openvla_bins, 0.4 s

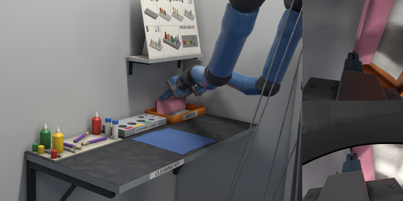R 162 -27 2220, -64 49 59, 47 86 -20, 2. L 56 -13 2075, -65 49 59, 47 86 -20, 2. Base. Camera 517, 5 -98 -21

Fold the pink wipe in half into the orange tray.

138 145 123 113 131 110 8 140 148 122 114 131 110 0 128 128 128
